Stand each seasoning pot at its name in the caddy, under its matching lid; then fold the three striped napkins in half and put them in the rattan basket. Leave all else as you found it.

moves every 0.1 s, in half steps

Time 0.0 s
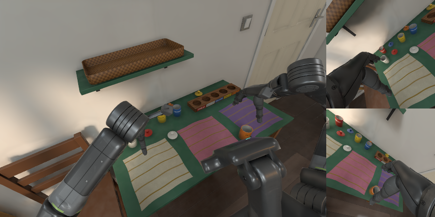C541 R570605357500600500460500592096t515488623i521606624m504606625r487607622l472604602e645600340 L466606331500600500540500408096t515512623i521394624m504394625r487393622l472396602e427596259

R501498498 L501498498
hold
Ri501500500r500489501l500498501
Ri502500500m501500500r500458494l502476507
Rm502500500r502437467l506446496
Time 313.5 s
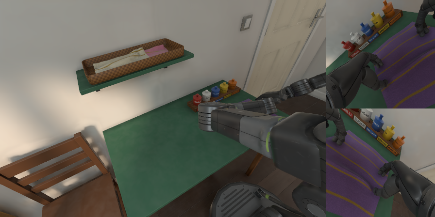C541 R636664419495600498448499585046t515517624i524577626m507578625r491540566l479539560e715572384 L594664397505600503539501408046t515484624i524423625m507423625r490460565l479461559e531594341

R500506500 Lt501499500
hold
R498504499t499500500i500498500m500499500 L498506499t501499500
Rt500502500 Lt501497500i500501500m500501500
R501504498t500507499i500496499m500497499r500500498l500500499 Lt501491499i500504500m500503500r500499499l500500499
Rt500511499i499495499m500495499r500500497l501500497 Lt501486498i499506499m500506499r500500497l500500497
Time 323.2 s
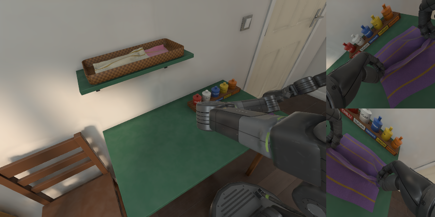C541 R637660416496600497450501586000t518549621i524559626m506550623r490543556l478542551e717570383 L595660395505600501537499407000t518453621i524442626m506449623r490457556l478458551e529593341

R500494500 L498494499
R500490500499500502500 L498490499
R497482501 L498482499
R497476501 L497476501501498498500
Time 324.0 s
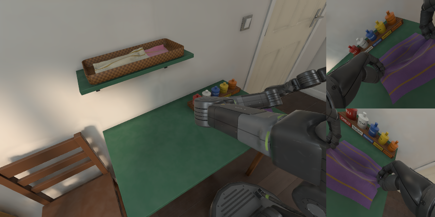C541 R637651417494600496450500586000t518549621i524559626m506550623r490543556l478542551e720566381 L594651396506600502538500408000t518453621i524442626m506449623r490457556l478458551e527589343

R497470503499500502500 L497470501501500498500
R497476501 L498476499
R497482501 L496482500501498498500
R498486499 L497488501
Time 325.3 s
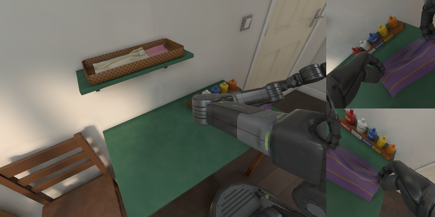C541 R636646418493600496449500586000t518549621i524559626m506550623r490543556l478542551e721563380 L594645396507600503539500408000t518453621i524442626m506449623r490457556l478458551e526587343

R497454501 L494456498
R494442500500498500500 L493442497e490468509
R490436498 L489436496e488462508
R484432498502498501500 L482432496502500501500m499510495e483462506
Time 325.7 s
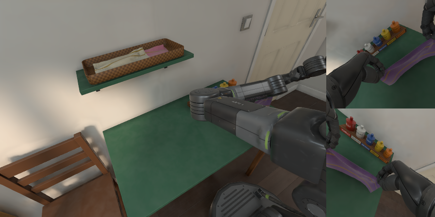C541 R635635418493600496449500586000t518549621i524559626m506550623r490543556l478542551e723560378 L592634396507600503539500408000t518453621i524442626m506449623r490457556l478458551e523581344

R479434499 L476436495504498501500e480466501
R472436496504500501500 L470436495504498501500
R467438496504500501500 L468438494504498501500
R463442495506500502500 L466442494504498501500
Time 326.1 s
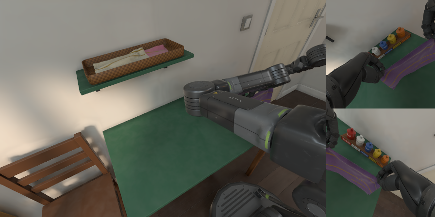C541 R631622418492600498449498586000t518549621i524559626m506550623r490543556l478542551e722559379 L587622395506600506540503408000t518453621i523442626m505450623r490457556l478458551e518575344

R462444494506500502500 L464444493504498501500
R462444494506500502500 L462444494505498504500
R462444494503500503500 L462444494505498504500e472466489
R462442494503500503500 L464444493506498502500e472462489
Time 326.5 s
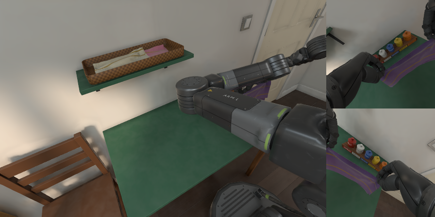C541 R623611417490600501449494586000t518549621i524559626m506550623r490543556l478542551e719559383 L580611394504599509541507409000t518453621i523442626m505450623r490457556l478458551e513569341

R463446495505500504500e476494525 L464446493506498502500
R467452496 L469454492
R474460495504500501500 L474460495502500501500
R481472495 L481472495502500501500
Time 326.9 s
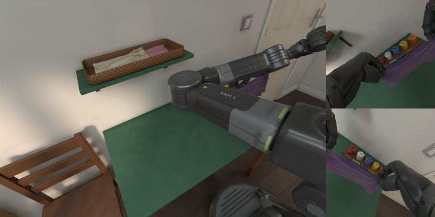C541 R617602416488599504449491585000t518549621i524559626m506550623r490543556l478542551e714558388 L573602394503599512542509410000t518453621i523442626m505450623r490457556l478458551e507563339

R486480497 L488480498
R493490497502498501500 L494490498
hold
R501498498
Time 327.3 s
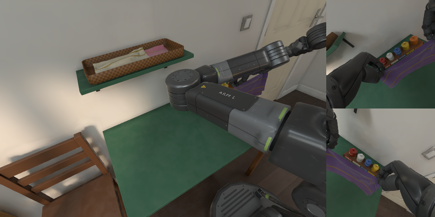C541 R615599416488599505448490585000t518549621i524559626m506550623r490543556l478542551e713558389 L572599394503599512542510410000t518453621i523442626m505450623r490457556l478458551e506562338

hold
hold
hold
B500506500
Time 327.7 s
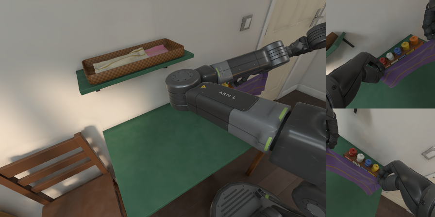C541 R615599416488599505448490585000t518549621i524559626m506550623r490543556l478542551e713558389 L572599394503599512542510410000t518453621i523442626m505450623r490457556l478458551e506562338

B500519500
B500533500
L486498491 B500545500
B500555500
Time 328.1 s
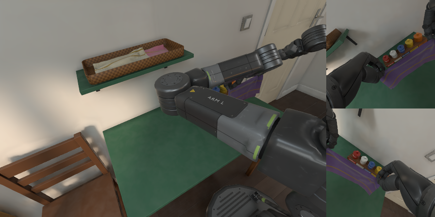C541 R605600411488599505448490585000t518549621i524559626m506550623r490543556l478542551e701558384 L561599388503599512542510410000t518453621i523442626m505450623r490457556l478458551e495562331

B500561500
B500563500
B500561500
B500554499
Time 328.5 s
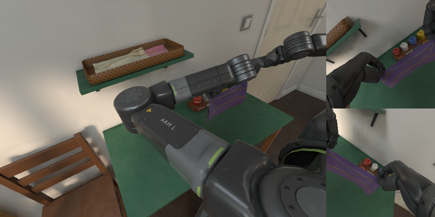C541 R581599398488599505448490585000t518549621i524559626m506550623r490543556l478542551e679558371 L537599375503599513542510410000t518453621i523442626m505450623r490457556l478458551e472562319

B500545499
B500533500
B500519501
hold
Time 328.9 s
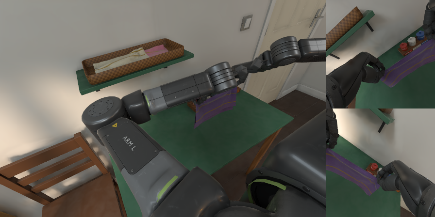C541 R567599390488599505448490585000t518549621i524559626m506550623r490543556l478542551e666558363 L524599367503599513542510410000t518453621i523442626m505450623r490457556l478458551e459562312

hold
hold
hold
hold
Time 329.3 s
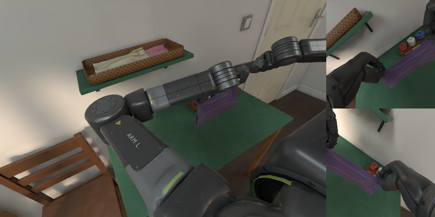C541 R569600391488599505448490585000t518549621i524559626m506550623r490543556l478542551e666558363 L526599368503599512541510410000t518453621i523442626m505450623r490457556l478458551e459562312

hold
hold
hold
hold
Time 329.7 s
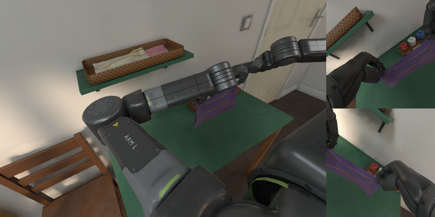C541 R568599391488599505448490585000t518549621i524559626m506550623r490543556l478542551e666558363 L525599368503599513542510410000t518453621i523442626m505450623r490457556l478458551e459562312

hold
hold
hold
hold
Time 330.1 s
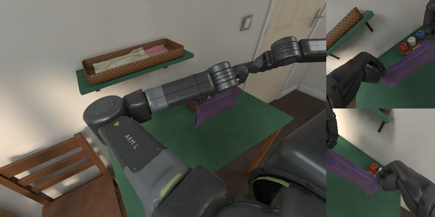C541 R568599391488599505448490585000t518549621i524559626m506550623r490543556l478542551e666558363 L525599368503599512542510410000t518453621i523442626m505450623r490457556l478458551e459562312

R495488496 L495488496
R489478496502500501500 L489478496502500501500
R479462494504500501500 L479462494504500501500
R469450491506500502500 L471450491506500502500
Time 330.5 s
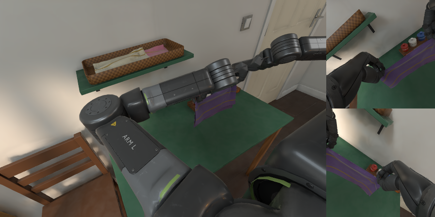C541 R567597391487599505448489585000t518549621i524559626m506550623r490543556l478542551e664558365 L524597368503599513541511410000t518453621i523442626m505450623r490457556l478458551e458560311

R464438488506500502500 L464438488507500503500
R457428488507500505500 L458430486507500503500
R457424488507500505500 L456426488507498503500e471456470
R456424488507500505500 L457424488507498505500
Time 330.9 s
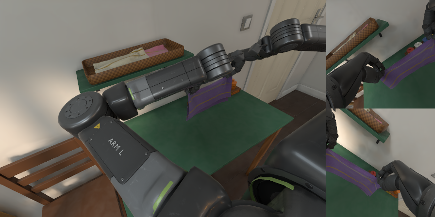C541 R558582389485598510449483584000t518549621i524559626m506550623r490543556l478542551e656555372 L515583366500598519542517411000t518453621i523442626m505450623r490457556l478458551e452553306

R457426488507500505500 L457424488507500505500
R456426488507500503500 L456426488507500505500
R454426487507500503500 L454426487507500503500
R449426487507500505500 L452428486507500503500
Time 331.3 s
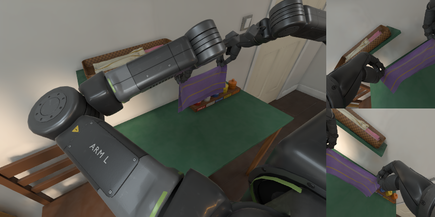C541 R549568387482597515449478583000t518549621i524559626m506550623r490543556l478542551e644549378 L506568364498597523541522412000t518453621i523442626m505450623r490457556l478458551e447546299

R447428487507500505500e437458519 L448428485507500503500
R447430487507500503500e438454517 L447430487507498503500
R445432486509500504500e435456514 L445432486507498503500
R444434485509500505500e434458509 L443434487507500503500
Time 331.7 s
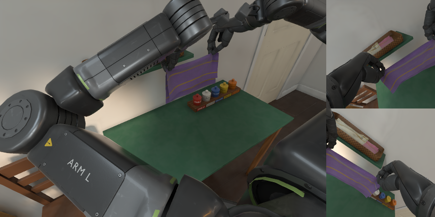C541 R539554385480596519450473582000t518549621i524559626m506550623r490543556l478542551e631541382 L496554362496596528541527413000t518453621i523442626m505450623r490457556l478458551e442541291

R443436487507500505500 L443438487507500505500
R443436487507500505500 L443436487507500505500
R442438489507500505500 L442436489509500504500
R441438493509500505500 L441438493509500504500e485486456
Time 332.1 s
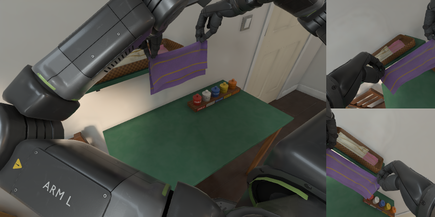C541 R527542383477594524451468581000t518549621i524559626m506550623r490543556l478542551e618533382 L484541360493594533540533415000t518453621i523442626m505450623r490457556l478458551e438539282

R437442502509500505500 L437444502507500503500
R435450514507500505500 L435450514507500505500
R436462529507500505500 L436462529507500505500
R440474541507500505500 L440472539506500502500
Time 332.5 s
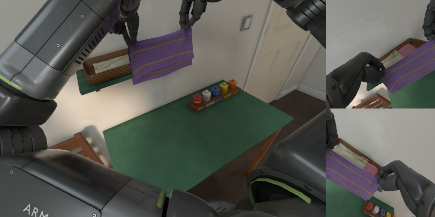C541 R513532386474593528452463579000t518549621i524559626m506550623r490543556l478542551e606527381 L470532363491592537539538416000t518453621i523442626m505450623r490457556l478458551e436537276

R451484544505500504500 L450484543506500502500
R464490540503500503500 L462490539
R477494528503500503500e488498498 L475494527
R485496518 L485494518t501479489
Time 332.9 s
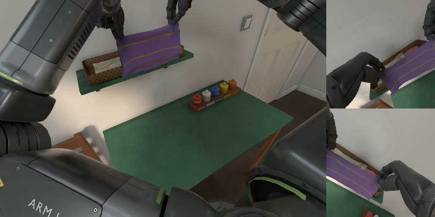C541 R504530394473592530452460578000t518549621i524559626m506550623r490543556l478542551e600527380 L461530371490591539539540417000t518453621i524442626m505450623r490457556l478458551e437539278

L495496509i497518492
R499496502 L501498503502500501500
hold
hold
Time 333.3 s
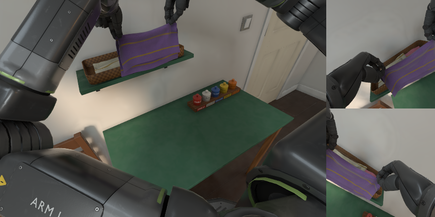C541 R503529395473591530453460578000t518549621i524559626m506550623r490543556l478542551e599527380 L460529372490591540539541417000t519452621i525442626m505451623r490457556l478458551e437539278

hold
hold
R505498498
R507498498 L507496498
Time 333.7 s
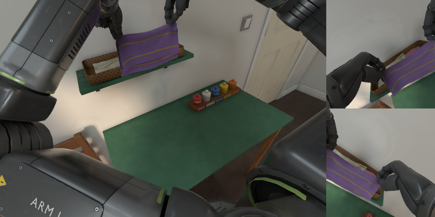C541 R503529395472591531453459578000t518549621i524559626m506550623r490543556l478542551e599527380 L460530372490591540539541417000t519452621i525442626m505451623r490457556l478458551e437539278

R507498498
hold
hold
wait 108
R501500503 L501500503
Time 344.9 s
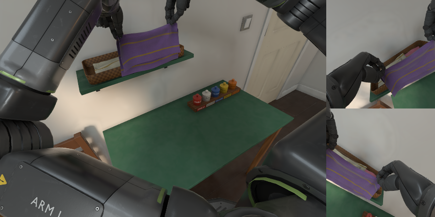C541 R504529395472591531453459578000t518549621i524559626m506550623r490543556l478542551e600527380 L461529372490591540539541417000t519452621i525442626m505451623r490457556l478458551e437539278

R499502508 L499504508
R494506517502500501500 L494508517
R491510524 L489510524502498501500
R487514529501500503500 L485512529503498503500
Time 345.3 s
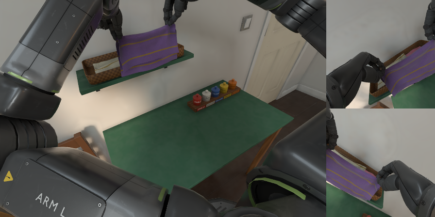C541 R502531399472591531453459578000t518549621i524559626m506550623r490543556l478542551e599528380 L459531375490591540539541418000t519452621i525442626m505451623r490457556l478458551e437540280

R485516533503500503500 L484514532e502506507
R485516535 L483516534504500501500
R485516535504500501500 L484516532504500501500
R485516535504500501500 L484518532504500501500
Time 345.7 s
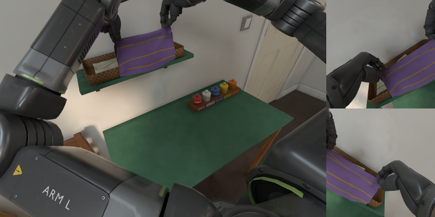C541 R498535407471590533453457577000t518549621i524559626m506550623r490543556l478542551e597531381 L455535383489590542539543419000t519452621i525442626m505451623r490457556l478458551e438542282

R485518533505500504500 L483518534506500502500
R485520533 L484518532
R485520533503500503500 L484518532503500503500
R485518533505500504500 L486518531505500504500
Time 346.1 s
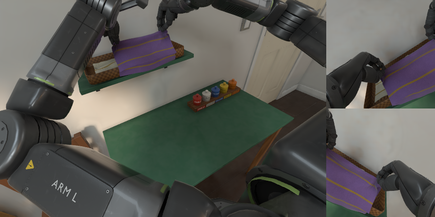C541 R495539413470589535454455576000t518549621i524559626m506550623r490543556l478542551e595535382 L451539389488589544538545419000t519452621i525442626m505451623r490457556l478458551e438545284

R485520533505500504500 L486520531506500502500
R486520531506500502500e491512501 L484520530506500502500
R486520531506500502500e489510500 L484520532506500502500
R484518530505500504500 L484520530506500502500
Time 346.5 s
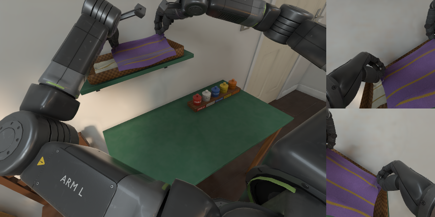C541 R491544421468587538455451574000t518549621i524559626m506550623r490543556l478542551e594538382 L447544397486587547537549421000t519452621i525442626m505451623r490457556l478458551e439548287

R484520530505500504500 L486520531507500503500e505512510
R486518531507500505500 L484520530507500505500
R486520531507500505500 L484520530505500504500
R486524531505500504500i497482493 L486520531506500502500
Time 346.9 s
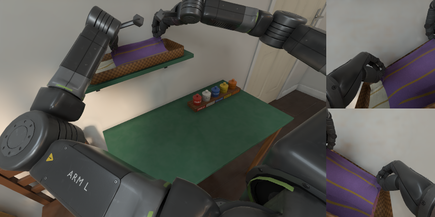C541 R488547426466585541456448573000t519550621i524559626m506550623r490543556l478542551e592541382 L444548403485585550536552423000t519452621i525442626m505451623r490457556l478458551e440550289

R486520531505500504500 L486520531506498502500
R486520531505500504500 L484520530506498502500
R486516531505500504500t500519490 L485516529505500504500
R488514527 L488514525506500502500
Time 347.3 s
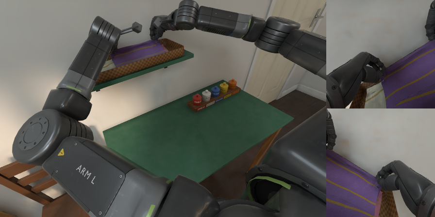C541 R484552433464583543457445571000t519550621i525558626m506549622r490543556l478542551e588545382 L440552409483583553536555425000t519452621i525442626m505451623r490457556l478458551e442553292

R490510520504500501500 L490510522504500501500
R493504512504500501500m500491495 L494506515504500501500
R496502509 L498500510
hold
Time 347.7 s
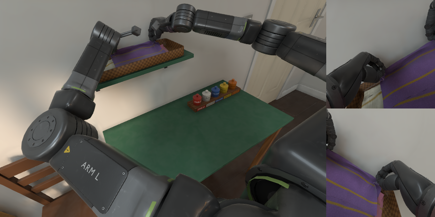C541 R482554437464582544457443570000t521550621i525559626m508550623r490543556l478542551e586546381 L438554413483582555535557426000t519452621i525442626m505451623r490457556l478458551e443554295

Rt498519489i495481492
hold
Rm498494497
hold
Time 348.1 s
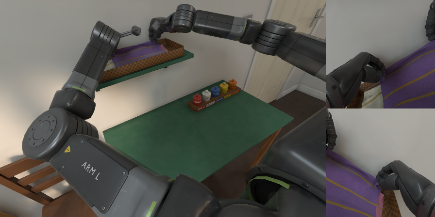C541 R482554437464582545457443570000t519553619i524559626m506542619r490543556l478542551e586546381 L438554414483582555535557426000t519452621i525442626m505451623r490457556l478458551e444554295

Rt499516491
hold
hold
hold
hold
hold
L503498499
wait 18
R503498497t502515492 L503498497498500499500i495518493
R506500496498500499500t501508496i497487495m500503502r500499502l500499501 L504500495t499487494i496514495m500504498r500501502l500501501
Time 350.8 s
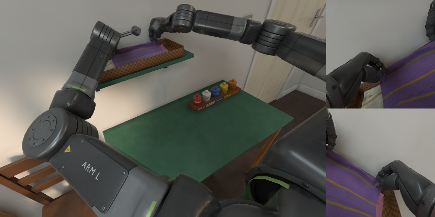C541 R482554437464582545457443570000t517554619i524557626m505542619r490543556l478542551e586546381 L438554413483582555536557426000t519452621i525441626m505451623r490457556l478458551e444554295

R507502494496500499500t499491502i499496498m501512505r500499504l501498505 L505502493496500499500t497503501i498505498m501495501r500502506l501502505
R507502494496500499500t498484505i500498499m501514506r500498508 L503502493494500498500t496511503i499502499m501492503
R505500493496500499500t498479505i500504499m501519506l501499506 L503500493t496518503i499496499m501486503l501501506
R507498494495500496500t498485504i500501499m501511504r500499505 L505498493496500499500t496513502i499499499m501491502r500500502
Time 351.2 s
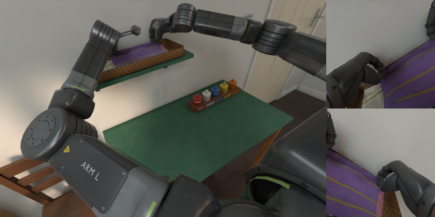C541 R483555436465584542456446572005t516538624i524559625m506558625r490540564l479539558e586546382 L438555412484584552536554424010t515465624i524440625m506440625r490459562l479461558e443554295

R505498493495500496500t499488501i500506500m500510501l500499502 L505496493496500499500t499510501i500494500m500492500r500500502l500501502
R505496493496500499500t500496500i500502500m500503500l500500501 L505496493494500498500t500502500i500498500m500498500r500500502l500500502
R507496494496500499500t500492500i500507500m500507500l500500501 L505496493494500498500t500505500i500493500m500495500r500500502l500500501
R508496497496500499500 Li500495500r500500502
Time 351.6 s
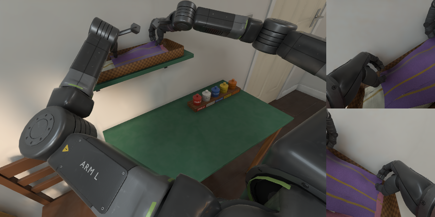C541 R483555435466585540455449573021t515529624i524565625m506565625r490540566l479539559e586545381 L439555411485586549537551422022t515472624i524435625m506434625r490460565l479461560e443553295

R505498498 L504496495498500499500r500500502
R503498497498500499500 L503498497
hold
Rm500501500
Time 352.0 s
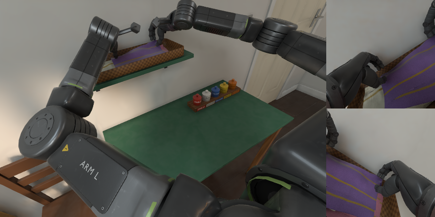C541 R483555435467586539455450574026t515526624i524567625m506567625r490540566l479539560e586545381 L439555411485586549537550422026t515474624i524433625m506433625r490460566l479461560e443553295

R504494500 L501494496498500499500
R505488498498500499500i500501500 L501488496i500499500m500499500
R507484498 L502484494496500499500
R506484496497500497500t500499500 L502484494t500501500
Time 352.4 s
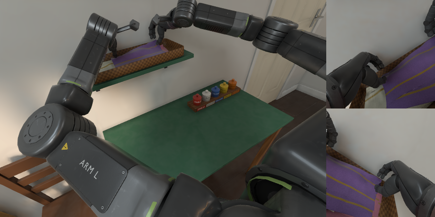C541 R484553435467587538455451574027t515526624i524568625m507568625r490540566l479539560e586544381 L439553410486587547538548421027t515474624i524432625m507432625r490460566l479461560e444552295

R508488497 L502484494496500499500
R506486496496500499500e497484497 L502486494e504496506
R509484493494500498500 L506484489496500499500e501484503
R511480489495500496500 L508482486494502498500e499478497
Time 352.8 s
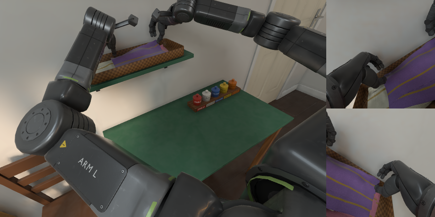C541 R485550434469588535454454576028t515525624i524568625m507568625r490540566l479539560e586541381 L439551409487588545538546420028t515474624i524432625m507432625r490460566l479461560e444550295

R513482483495500496500 L509478482493500497500
R511478483494500498500 L509478482493500495500
R512478485493500497500 L510478485495500496500
R512482485493500495500 L510482485493500497500
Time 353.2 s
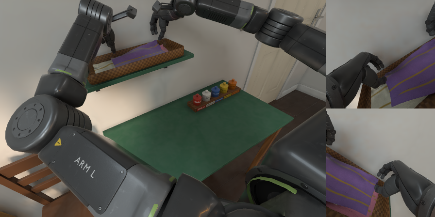C541 R487547431471590532453458577028t515525624i524568625m507568625r490540566l479539560e587539380 L440547406489590541539542418028t514474624i524432625m507432625r490460566l479461560e444546294

R512480485493500495500 L508480484493500497500
R510482485495500496500 L510480485493500497500
R508486490496500499500 L506486489
R505494493498500499500
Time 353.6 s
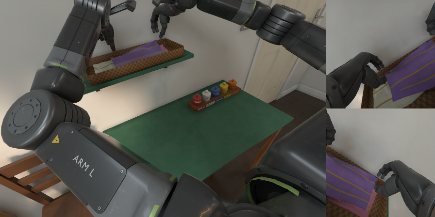C541 R488544428473592529452462579028t515525624i524568625m507568625r490540566l479539560e587537380 L442544403491592537540538416028t515474624i524432625m507432625r490460566l479461560e444543294

hold
L503498499
hold
R501498498t500501500m500499500 L503496493t500501500i500499500m500499500
R499500497t500506499i500498500m500497499r500500498l500500498 L504494484
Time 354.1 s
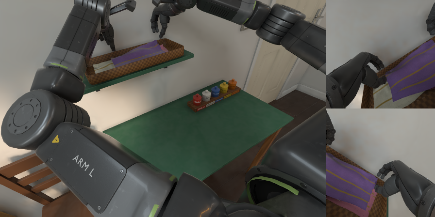C541 R488544429474592528452462579028t515525624i524568625m507568625r490540566l479539560e586536380 L441544403491592537540537416028t514475624i524432625m507432625r490460566l479461560e444543294

R495502496500502500500t500500501i500501500m499500500r500500501l501500500 L504490472500498500500t501502500i500498500m500498500
R490504492499502497500t500503500i500499500m500498500r499500500l500500499 L505486459500496500500
R486506491499504497500t500499501m500500501r500500501l500500501 L505482446500496500500t500504500i500497500m500497500
R485506490499504497500t500503499m500499500 L505480436500496500500t500503500
